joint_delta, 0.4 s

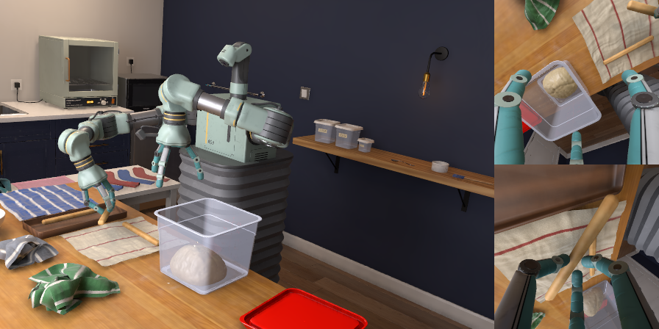R joints 80 22 -82 71 -109 110 53, 520 -68 986, -33 30 -89, -68 58 45, 20, tips 0 -21 146, 14 9 146, -14 9 145. L joints 106 43 -86 98 -122 129 -79, 495 233 1174, 0 0 -100, 0 -100 0, 142, tips 0 82 147, 71 -41 147, -71 -41 147. Torso joints 436. Base. Camera 1334 1316 1579, -70 -67 -25, -70 71 9

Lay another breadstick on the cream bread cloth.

R523424446452503531357485t500502499i498497499m501498499 B500500500
